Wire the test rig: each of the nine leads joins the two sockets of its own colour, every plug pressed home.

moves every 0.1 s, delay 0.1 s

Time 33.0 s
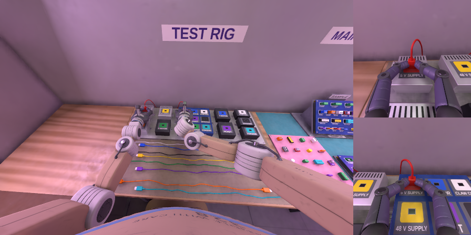C549 R513628378506544590600501493008t500487645i500512645e559588284 L453628379502530595600501498008t500512645i500487646e441607257 E500548

R502502501488500500500 L500505501486500501500
R502502501489500500500 L500506501488500500500
R501503500497500500500 L500507500496500500500
R501504498505500499500 L500508498504500500500
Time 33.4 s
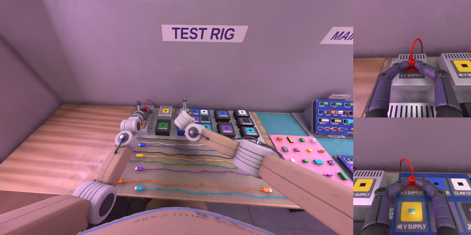C549 R513628378505554584600501493008t500487645i500512645e560587285 L453628379502541591600501498008t500512645i500487646e442606259 E500548

R501504498505500499500 L500508498504500500500
hold
hold
R502505500495500500500 L500507500494500500500
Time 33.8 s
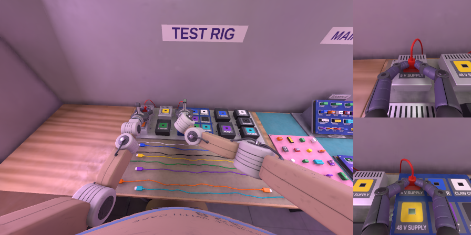C549 R513628378506550587600501493008t500487645i500512645e560587284 L453628379502537593600501498008t500512645i500487646e442606258 E500548

R502507500492500500500 L500508501490500500500
R502508499498500499500 L500509500496500500500
R501508498504500499500t500530482i500458470 L500509498504500500500t500471483i500544468
R501505498504500499500t500511495i500483493 L499507498504500500500t500489496i500518493
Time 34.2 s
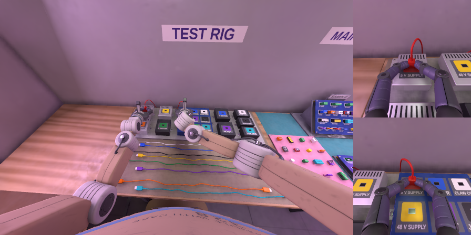C549 R513628378505551586600501493008t500487645i500512645e559587285 L453628380502538592600501498009t500512645i500487646e442606259 E500548

R501502499t500499500i500500501 L499503499t500501500i500499500
R501500499t500497500i500502500 L499501499t500503500i500497500
R501499498t500496500i500504500 L499500499t500504500i500496500
R501497495e505499502 L499496495t500505500i500495500
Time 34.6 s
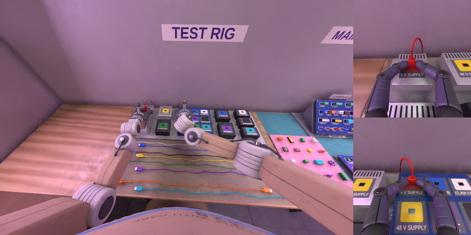C549 R514628377506550586600500493015t500484645i500515646e560588283 L453629378502538592600501498016t500516646i500484646e442606257 E500548

R500495490t500498500 L499494490t500505500
R499494485i500502500 L500494485501500500500t500504500
R499494482t500498500i500502500 L500494482t500501500e496505486
R499495485t500498501i500502501 L500495485501500500500
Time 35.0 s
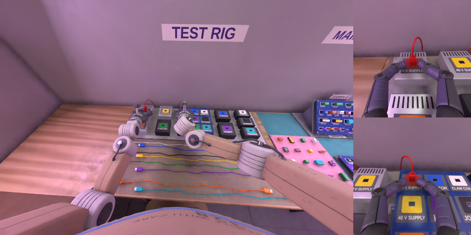C549 R513626371506550586600500493020t500481645i500518646e564588283 L452627373502538593600501498025t500521646i500480646e441609251 E500548

R499496490i500502501 L500496490
R500498494500501500500 L500498494
Ri500501500
hold
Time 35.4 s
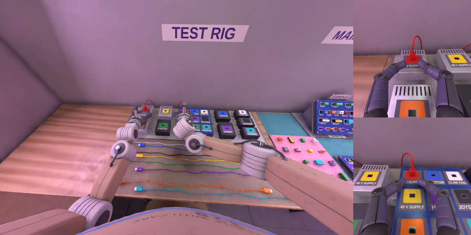C549 R513626369506550586600500493023t500480646i500520647e564588283 L452626370502537593600501498024t500520646i500480646e441609249 E500548

hold
hold
hold
R500498499
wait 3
R500497499 L501497499
R500491499e500493500 L501491499e500492502
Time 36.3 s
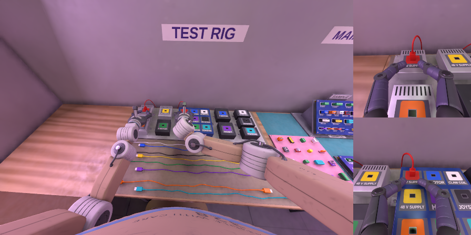C549 R513626369506550586600500492023t500480646i500520647e564588283 L452626370502537593600501498024t500520646i500480646e441609249 E500548

R501484499e500485500 L500483499e500484502
R501478499e500480499 L500477499e500479502
R501473499e500479500 L501473499e501478502
R500475499e500479500 L500475499e501479502
